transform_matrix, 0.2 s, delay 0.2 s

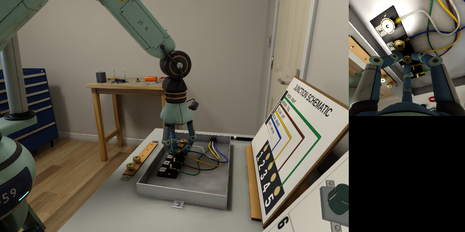R 462 240 40, 0 0 -100, 57 -82 0, 24, tips 0 -20 147, 17 10 147, -17 11 147. Base. Camera 622 -348 343, -26 91 -31, 96 26 -3
matrix: 0.823 0.567 0.004 0.462 0.567 -0.823 -0.001 0.240 0.003 0.003 -1.000 0.040; gripper: 0.024; thumb: 0.000 -0.020 0.147; index: 0.017 0.010 0.147; middle: -0.017 0.011 0.147
base: 0.000 0.000 0.000

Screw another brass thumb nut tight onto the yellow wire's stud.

matrix: 0.723 0.690 0.017 0.469 0.691 -0.723 0.000 0.238 0.012 0.012 -1.000 0.052; index: 0.018 0.010 0.147; middle: -0.017 0.010 0.147
